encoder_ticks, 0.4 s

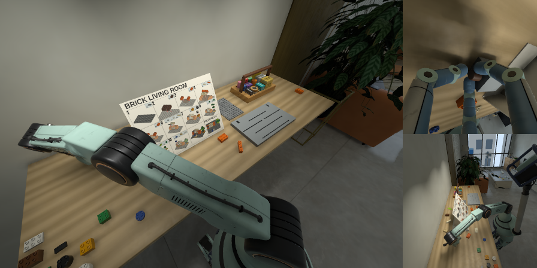R joints -35 58 43 -25 93 136, 534 274 971, -6 -47 -88, -11 -88 47, 13, tips 0 -12 145, 14 7 146, -14 7 146. Torso joints 281. Base. Head -36 49. Camera 35 164 1529, 53 -39 -75, -59 -80 0
1650,2703,2542,1769,3104,3596,13,0,-12,145,14,7,146,-14,7,146,281,0,0,2048,1633,2602

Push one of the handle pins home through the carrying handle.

1650,2703,2542,1769,3104,3596,0,0,-12,145,10,6,145,-10,6,145,281,0,0,2048,1634,2602
